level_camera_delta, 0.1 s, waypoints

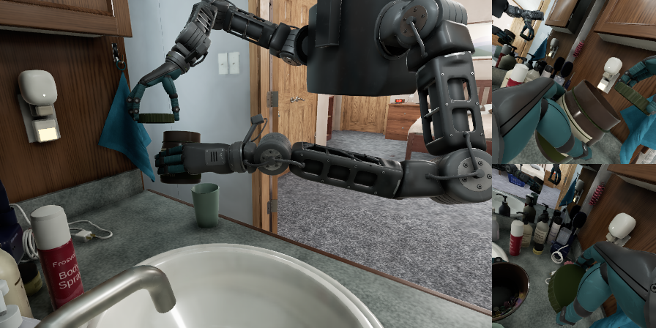R -230 89 730, -2 99 -17, -91 -9 -41, 83, tips 15 -2 125, 21 95 126, 4 97 125, -13 93 122. L -152 182 636, -63 37 69, 78 23 58, 85, tips 15 0 125, 21 -102 125, 4 -98 126, -13 -99 122. Base. Camera 371, -1 29 96, 100 2 0

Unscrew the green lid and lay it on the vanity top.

R476590514501501500485t502542497i499477500m501486500r500495499 L507523461492514502485t503455495i501514503m501513499r501507501 B500500500
